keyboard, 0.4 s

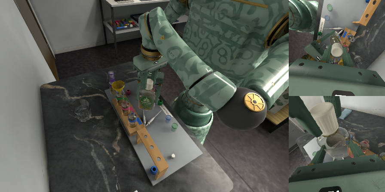R 38 458 401, -13 52 -84, -99 0 16, 72. L 37 365 401, 0 100 1, -80 1 -59, 33. Base. Camera 607, 4 74 67, 100 -6 0

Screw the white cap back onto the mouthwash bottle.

R> x9 L> q38 z13
